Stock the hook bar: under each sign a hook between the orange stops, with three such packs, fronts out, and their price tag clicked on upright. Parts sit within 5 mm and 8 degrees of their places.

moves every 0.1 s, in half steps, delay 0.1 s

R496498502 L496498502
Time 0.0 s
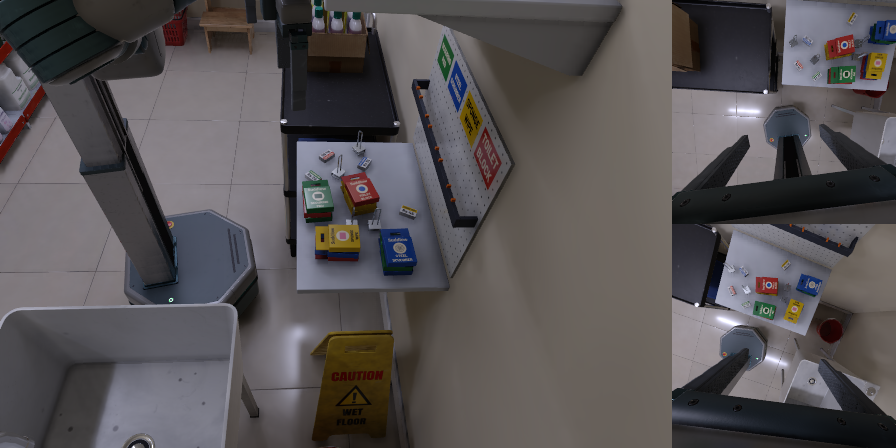C552 R484612422500600500526500404128e424559363 L448627529500600500527500404128e455575612

R496502502 L496502502
R496512502e503514502 L496514502e501518498
R496528502e503530502 L496530502e500534500
R496546502e503548502 L496548502e500552500
R497560500e504558501 L499560502e503564500
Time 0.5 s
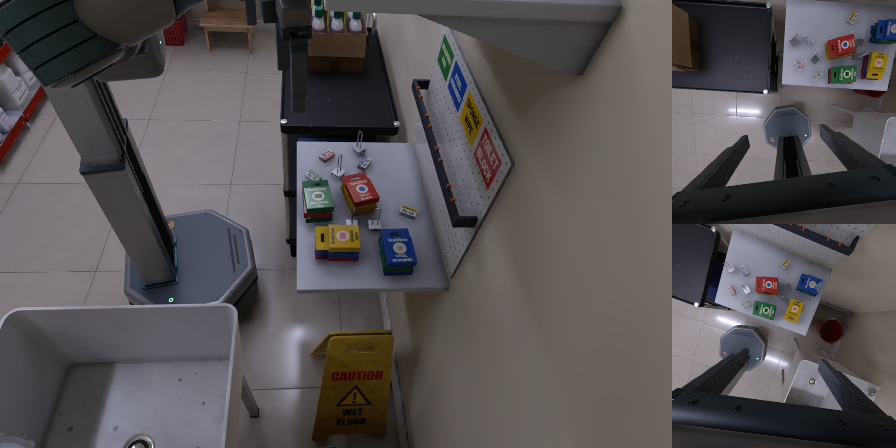C552 R484615422500600500526500404128e424563363 L448630529500600500527500404128e455579612

R497566500e504562498 L499566502e503568500
R496562502e504560498 L499564502e503564500
R496556502e504556501 L496558502e502560501
R496552502e503554502 L496552502e500556500
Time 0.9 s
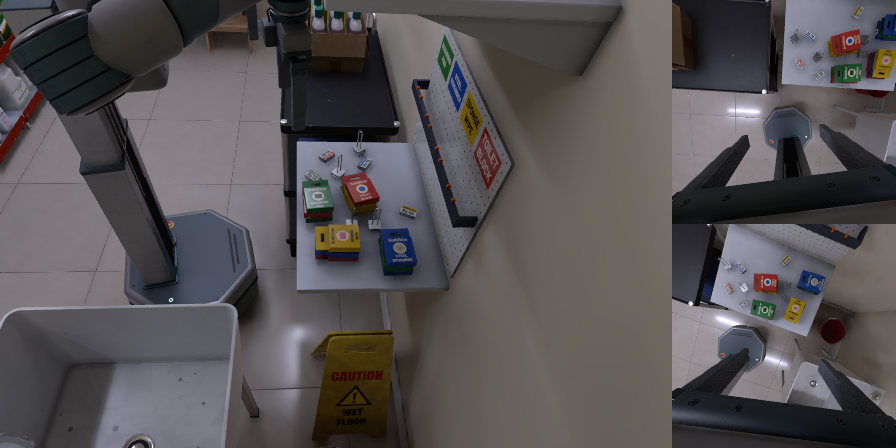C552 R484626422500600500526500404128e425573363 L448641529500600500527500404128e456589612

R496556502e503556502 L496556502e500560500
R498556503e503556502 L496556502e500560500
R498558503e504558501 L496558502e501562498
R499554502e503556502 L496554502e500560500
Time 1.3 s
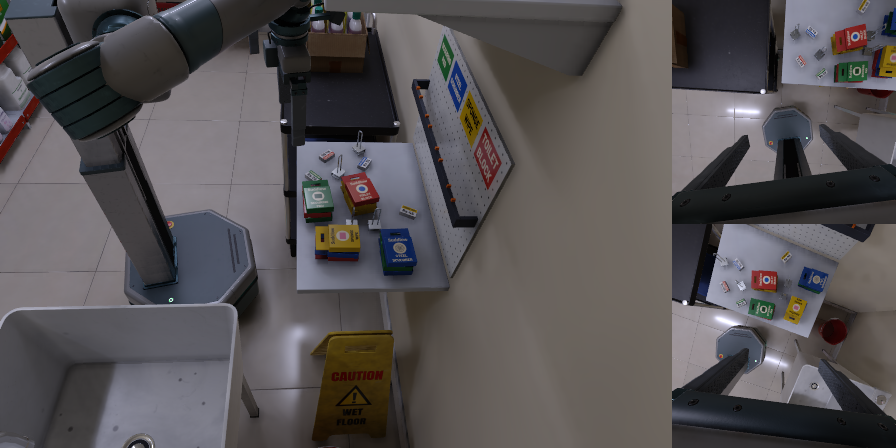C552 R484634422500600500526500404128e424580363 L448649529500600500527500404128e455596612

R496546502e500552503 L496548502e500554500
R496534502e499542504 L496536502e498544499
hold
hold
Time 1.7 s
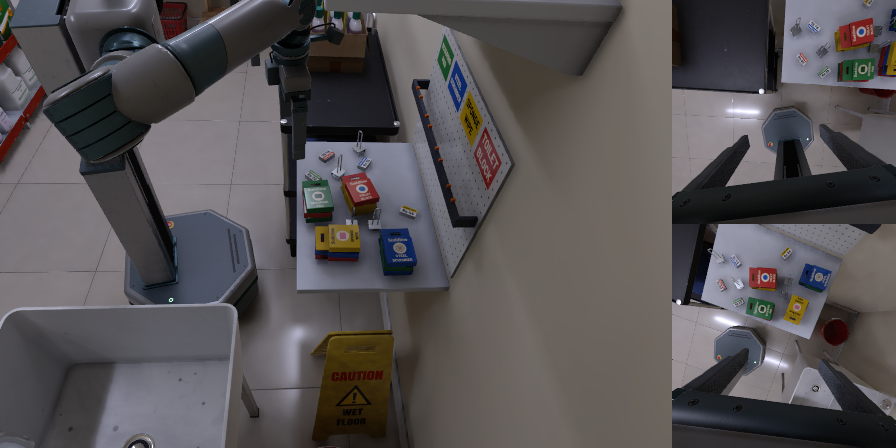C552 R484643422500600500526500404128e424590363 L448658529500600500527500404128e455606612

hold
hold
B500499499
B499495492
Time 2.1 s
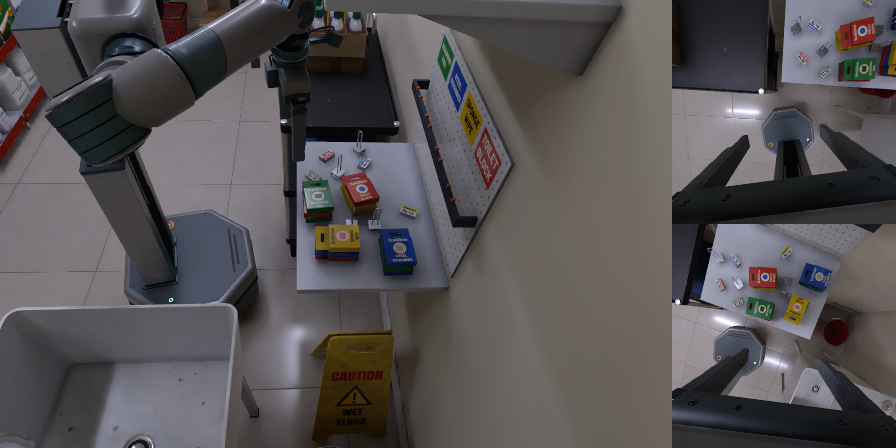C552 R484643423500600500526500404128e424590364 L448658530500600500527500404128e455606612

B497487479
B495477464
B493468450
L497498488 B491461440
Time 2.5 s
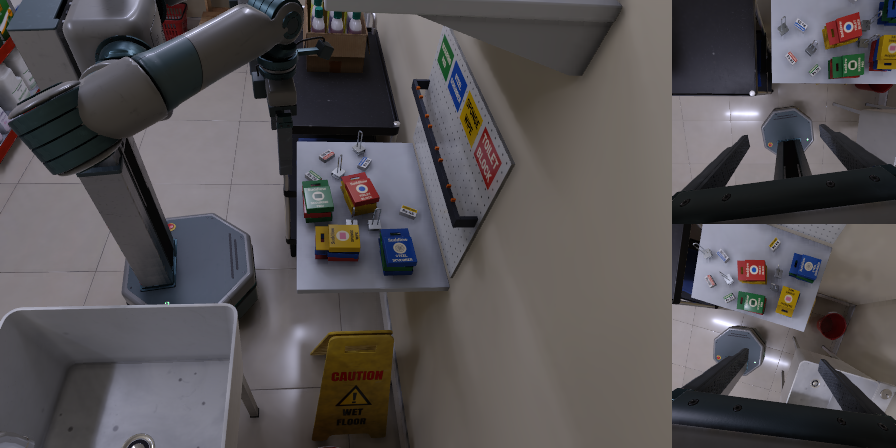C552 R476643404500600499517500401128e410590349 L450658514500600499517499402128e465606594

B490457432
B489454426
B488453423
B488453425
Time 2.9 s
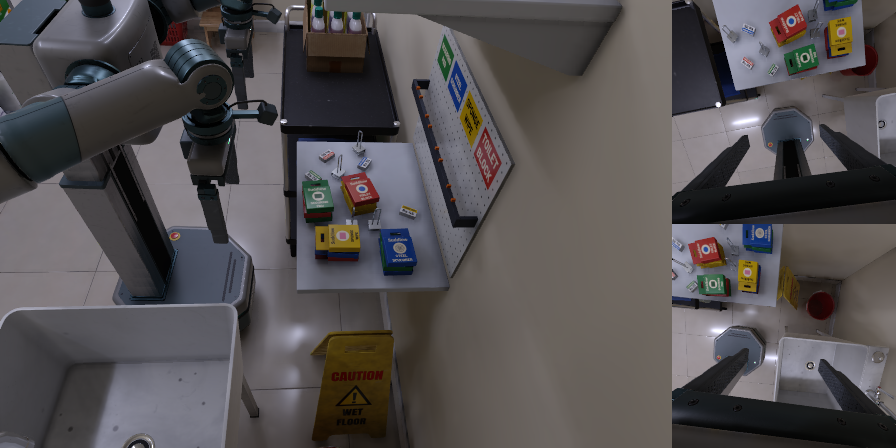C552 R451643361500600500496500400128e376590323 L449658473500600500496500400128e481606550

B488456429
B490460435
B492466444
R499496507 B494473457
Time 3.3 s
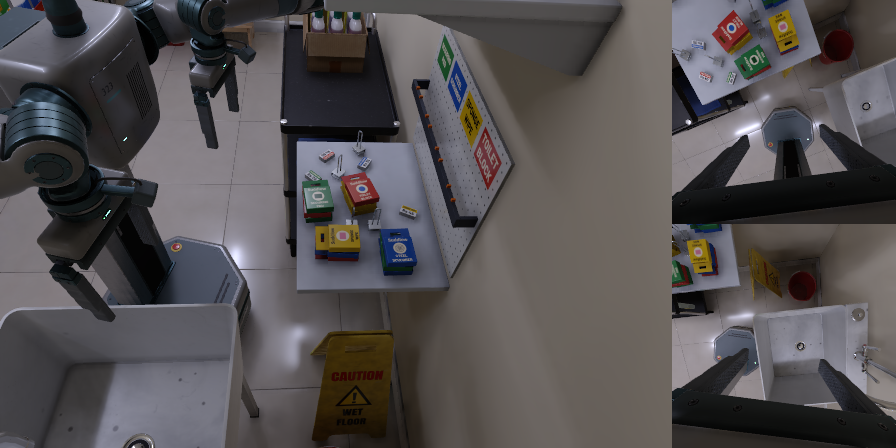C552 R424643331500600501479501402128e348590308 L441658442500600500479500402128e486606518

B496481471
B498491485
hold
hold
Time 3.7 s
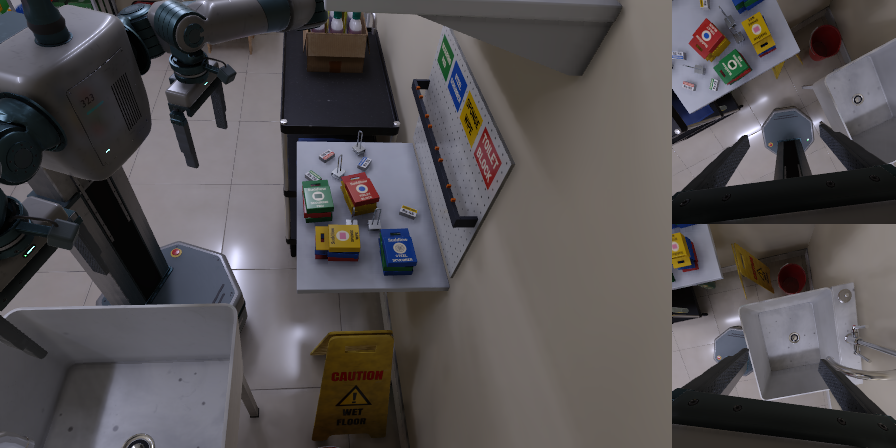C552 R411643320500600501472501404128e330589302 L436658430500600500472501404128e487606498

hold
hold
hold
hold
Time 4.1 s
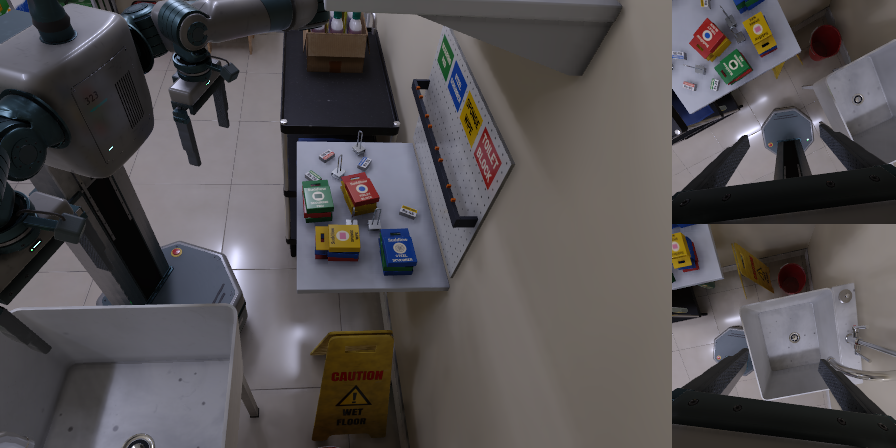C552 R411643321500600500472500404128e329590302 L437658431500600500472500404128e486606497

hold
hold
hold
hold
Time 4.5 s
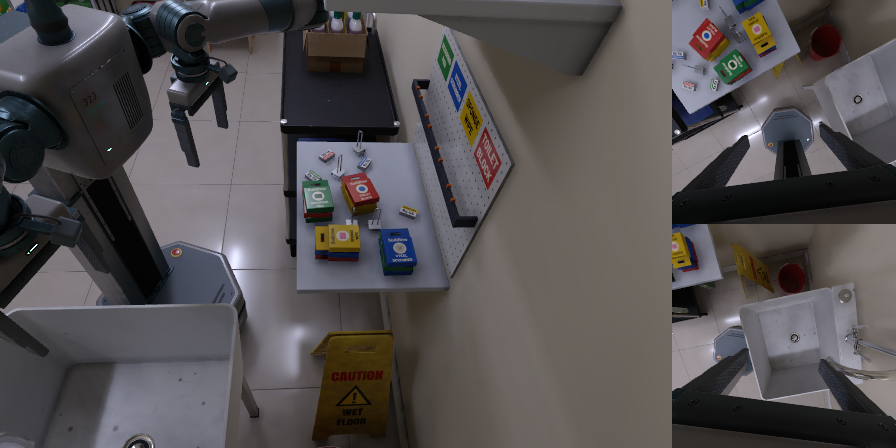C552 R411643321500600500472500404128e329590302 L437658431500600500472500404128e486606497

hold
L497500500498494509500
L498504499494488521500
L498506496488478541500
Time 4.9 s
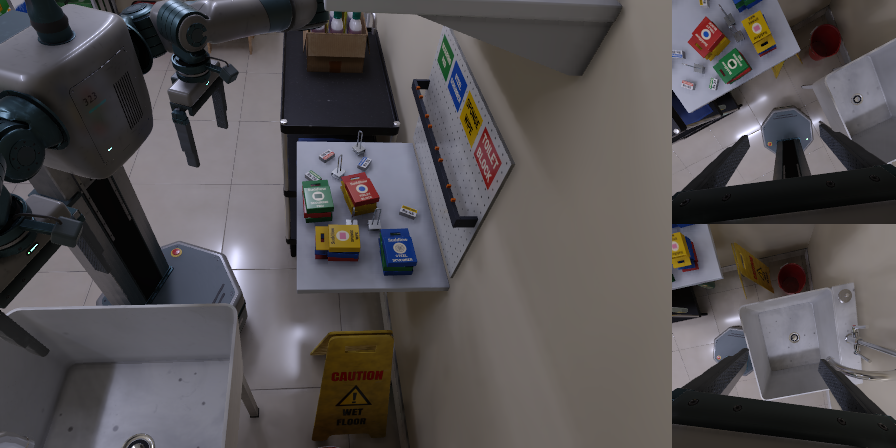C552 R411643320500600500472500404128e329590302 L437658430496600499475498403128e487608499

L501508493483468558500
L505506487477460571500
L510504480475454577500
L517498475473452580500
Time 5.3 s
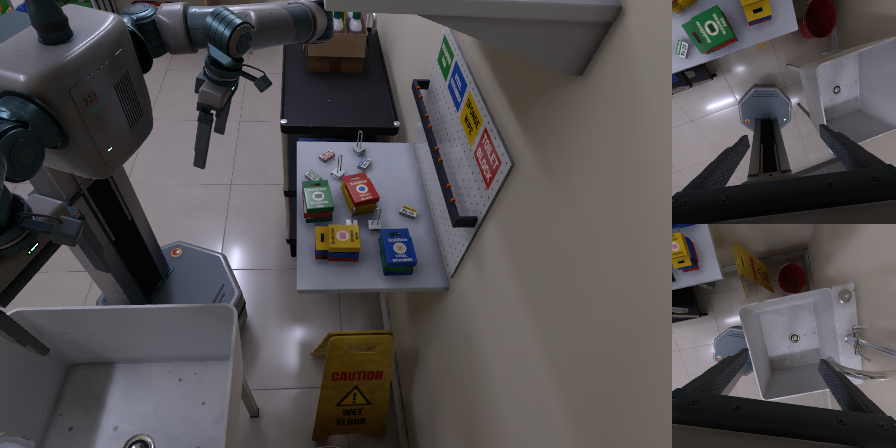C552 R411643321500600500472500404128e329590302 L437660428463592484498482402128e491626513

L525492471471450579500
L536486470469448578500e482638608
L549482467468446577500e471632605
L561478464466442575500
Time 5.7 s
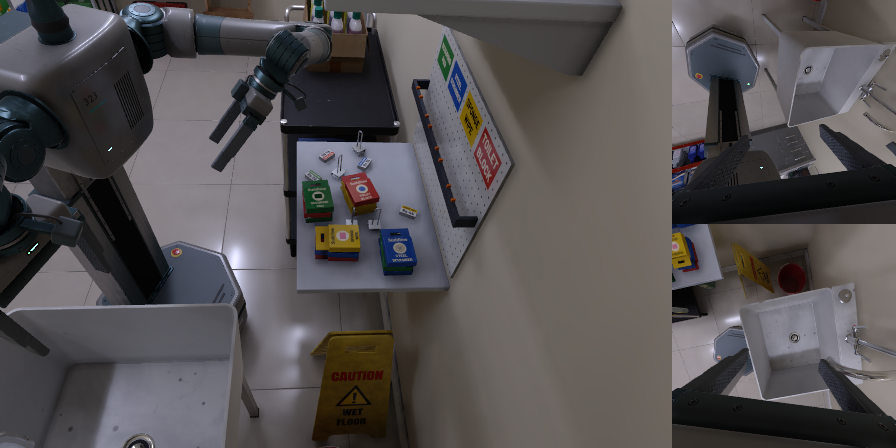C552 R411643321500600500472500404128e329590302 L443658423437564457535474410128e489649530

L572474463464440571500
L588470462464438568500
L601468462461436566500
L616466466462434564500
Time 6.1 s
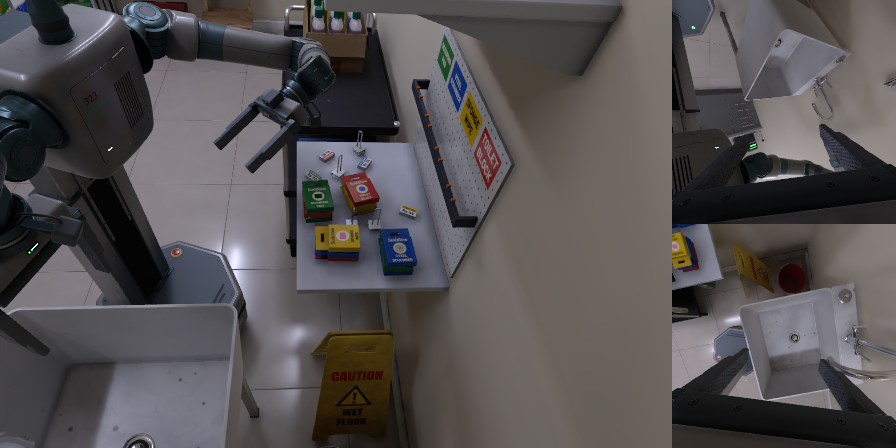C552 R411643321500600500472500404128e329590302 L456654416439527426572480434128e482668544

L626464469462430562500
L638464476463428557500
L643464483464424556500
L649468492466424552500
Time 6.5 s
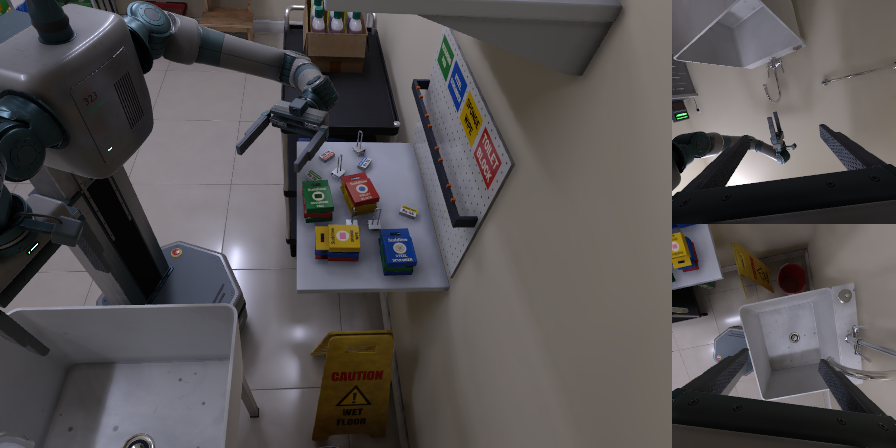C552 R411643321500600500472500404128e329590302 L474649412465496407593495465128e475680550

L648472499469424549500
L641478509475426544500
L630486516481430541500e531396535
L624496526486430540500e541376522
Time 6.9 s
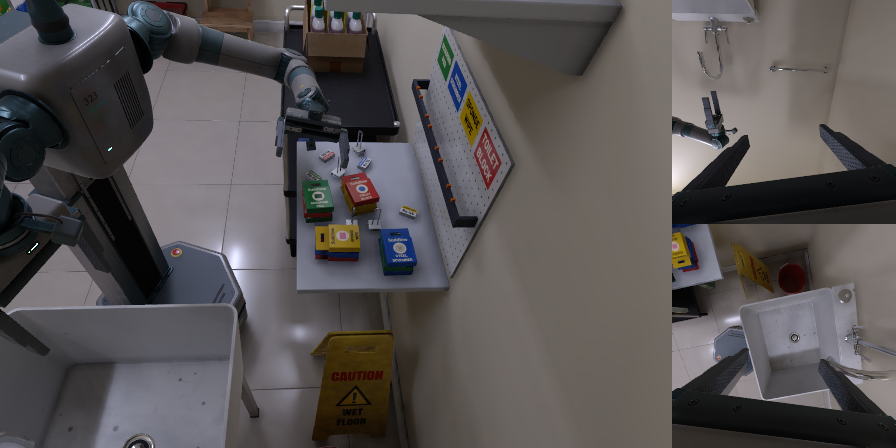C552 R411643321500600500472500404128e329590302 L501645411514476404597522509128e472677557

L621514534494430541500
L616532543503428541500
L607546551512430540500
L593558560522430540500
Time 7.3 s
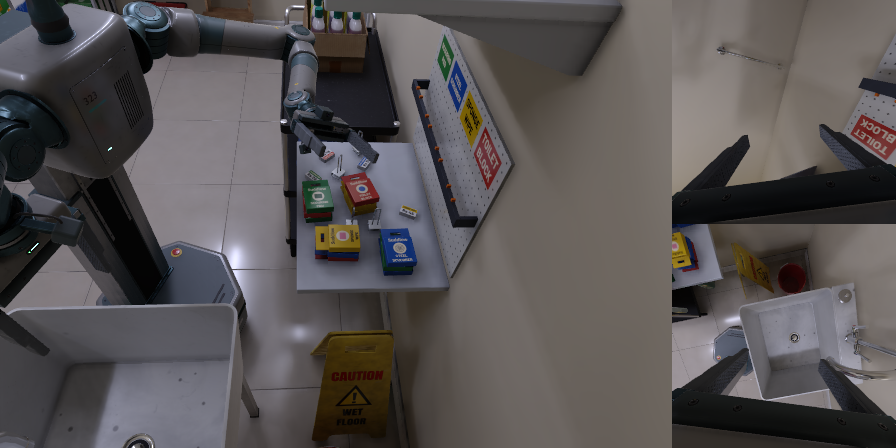C552 R411643321500600500472500404128e329590302 L520648417554482418579543543128e478661557

L581566569529432541500
L566572585539434538500
L551574601547434537500
L536568622557436537500e523418467
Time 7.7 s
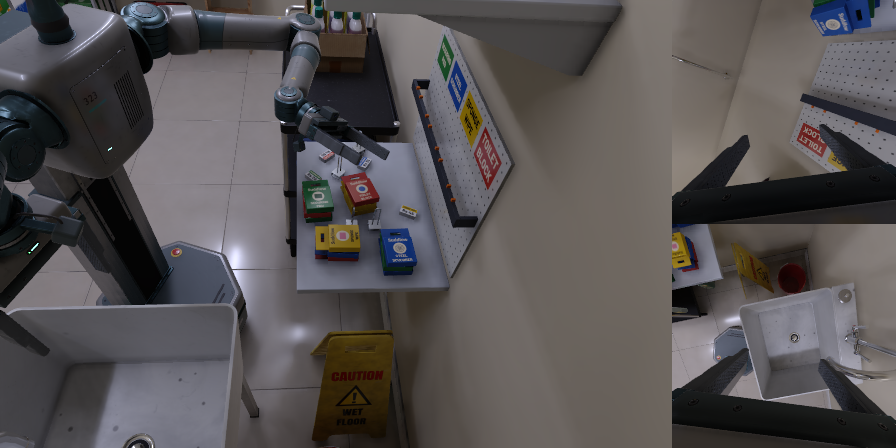C552 R411643321500600500472500404128e329590302 L532660429581510443547546575128e482651553

L521558638563436537500e522412469
L507538656568440536500
L494518663568442533500
L487500643560454527500
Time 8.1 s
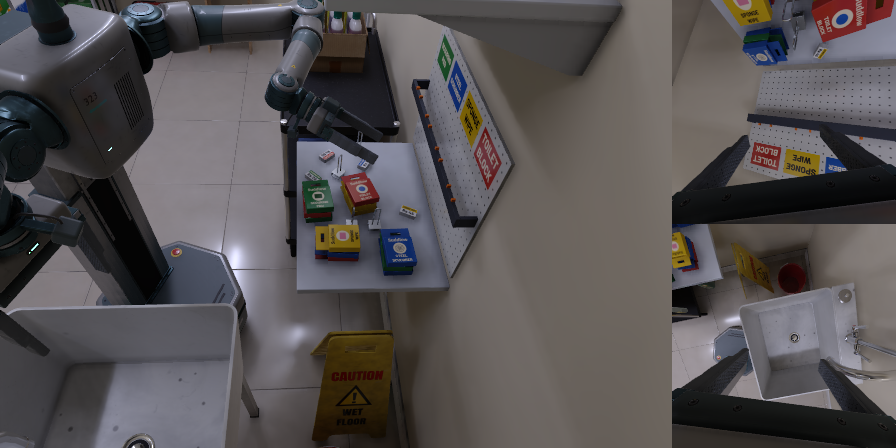C552 R411643321500600500472500404128e329590302 L535668452590541482511520597128e485637549

L485490610545466520500
L487488569527478511500
L493490535513488505500
hold
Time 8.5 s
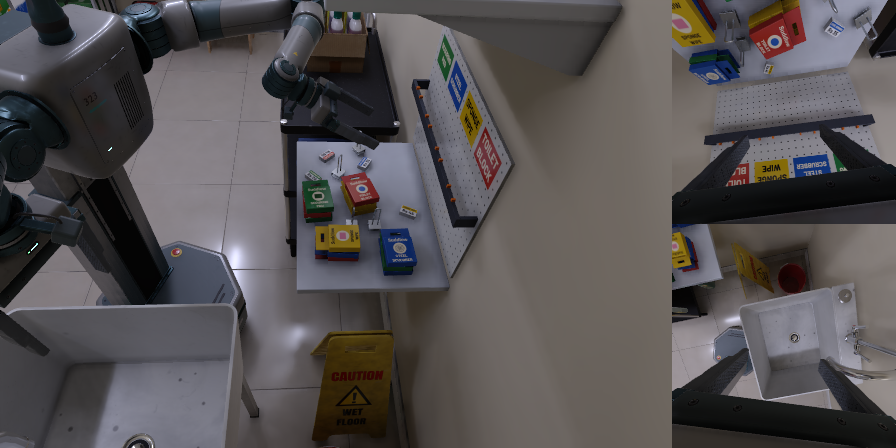C552 R411643321500600500472500404128e329590302 L533667466587549504495501600128e485631548

hold
hold
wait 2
L498498503
L496496505
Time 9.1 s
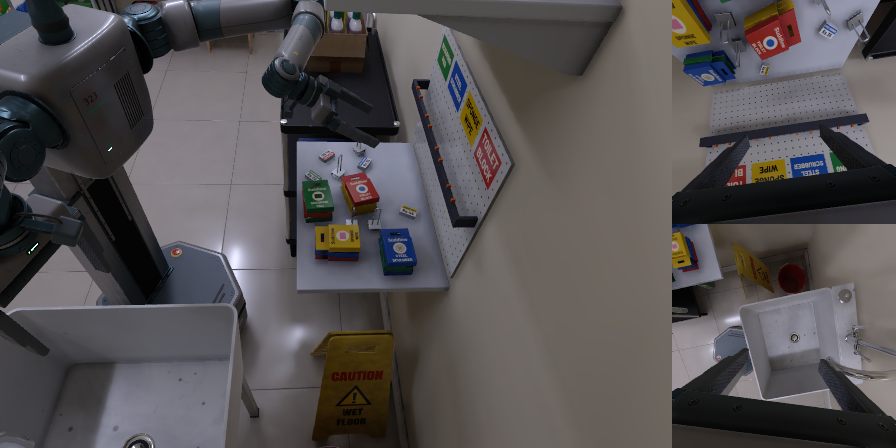C552 R411643321500600500472500404128e329590302 L533667467586550506494500600128e485630547

hold
hold
hold
L497506508496498505500
L493518515491496511500
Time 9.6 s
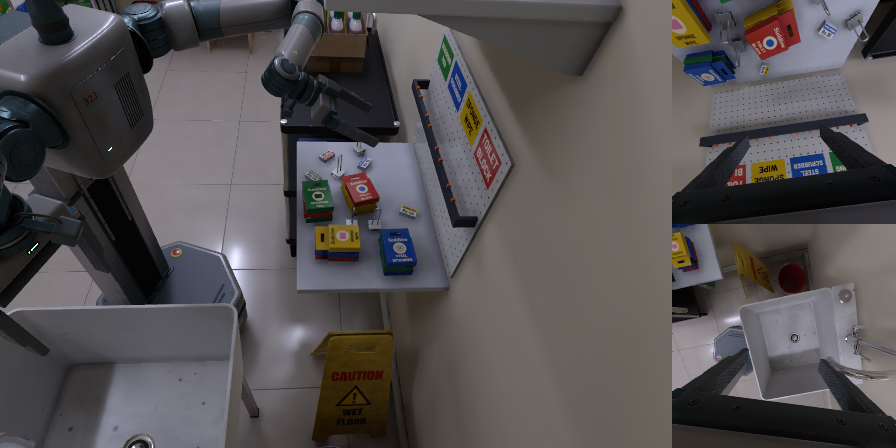C552 R411643321500600500472500404128e329590302 L533667467586550506493500600128e485630548

L485548532481488528500
L476576547468478544500
L465602561459466562500
L457616568454458571460
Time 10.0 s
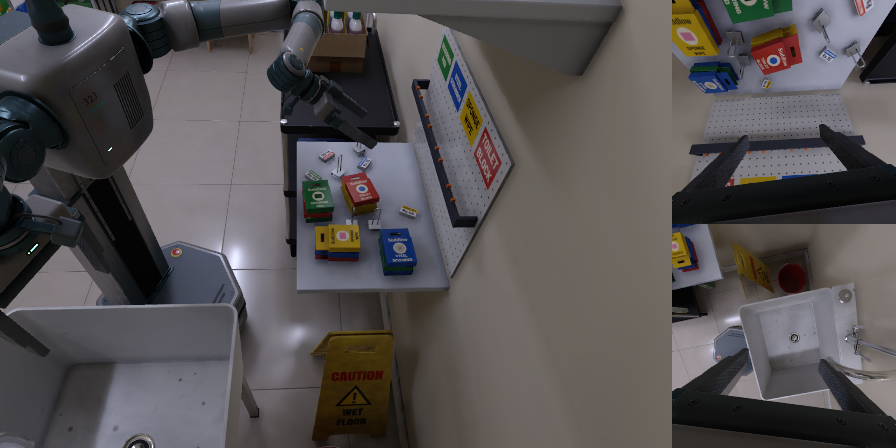C552 R411643321500600500472500404128e329590302 L530677473574568505482512598128e483635555

L453622570457450578460
L450622567461446579460
L448620573468442579460e469544552
L444616578475442577460e471542543
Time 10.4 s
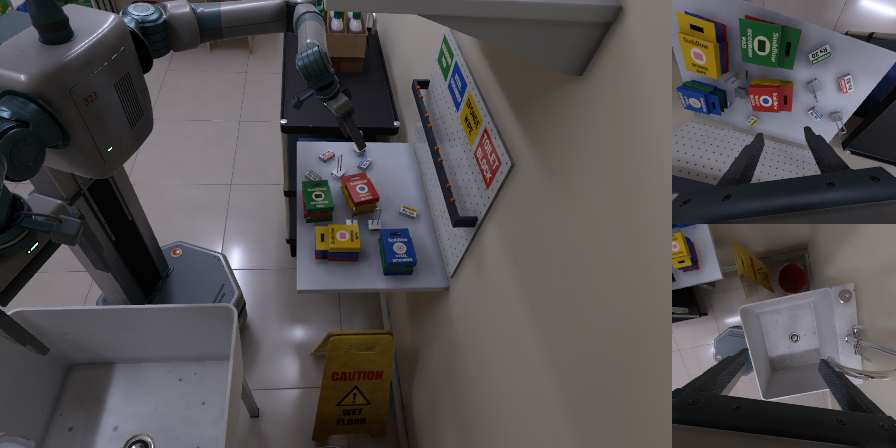C552 R411643321500600500472500404128e329590302 L523698484536593503448517584047e477643564

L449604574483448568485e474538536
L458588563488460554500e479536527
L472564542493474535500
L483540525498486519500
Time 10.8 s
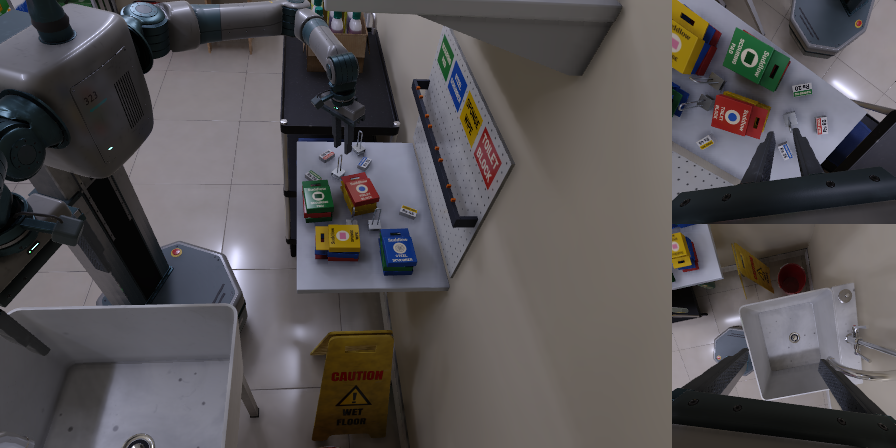C552 R411643321500600500472500404128e329590302 L516713495503600500425502567032e473649570

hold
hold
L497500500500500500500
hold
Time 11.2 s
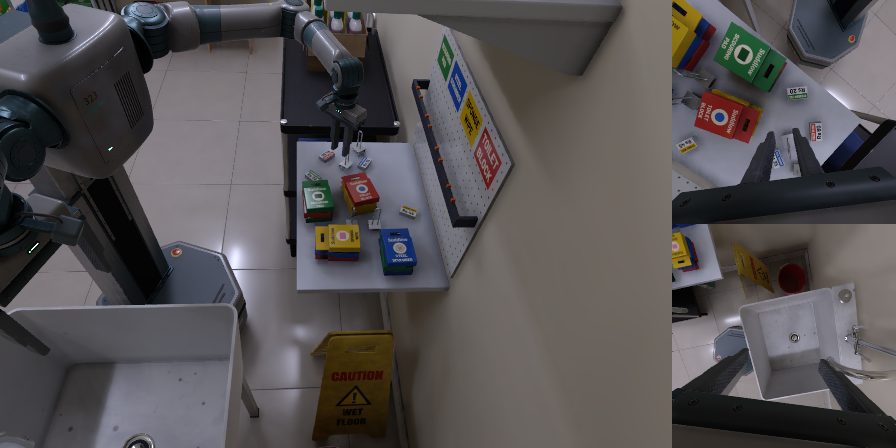C552 R411643321500600500472500404128e329590302 L515716496500600500424500565032e473650570

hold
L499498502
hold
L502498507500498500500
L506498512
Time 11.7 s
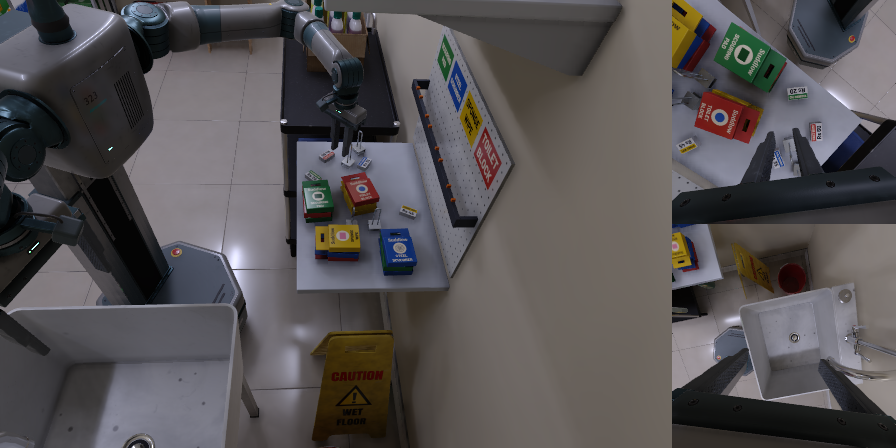C552 R411643321500600500472500404128e329590302 L515716496500600500424500565032e473650570

L519496528500494500500
L534494547500490500500
L540492559500488500500
L539494561500488500500
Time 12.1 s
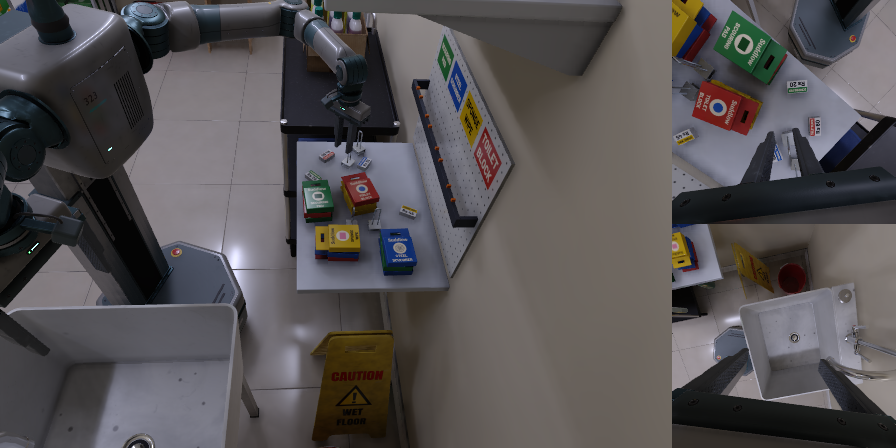C552 R411643321500600500472500404128e329590302 L519715501500600500421500562032e472650572

L527498547
L516502528
L506504512
L502502504
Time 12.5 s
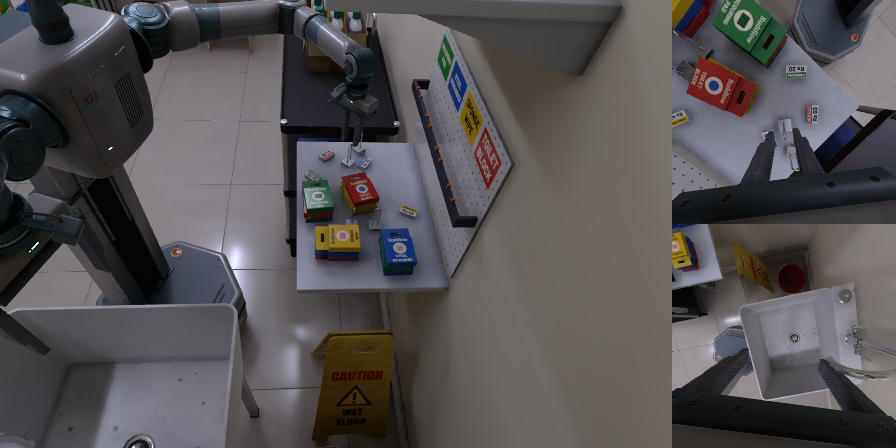C552 R411643321500600500472500404128e329590302 L523715508499600500419500559032e470649574

hold
hold
L499500502
L499510504500498497500
L501526508
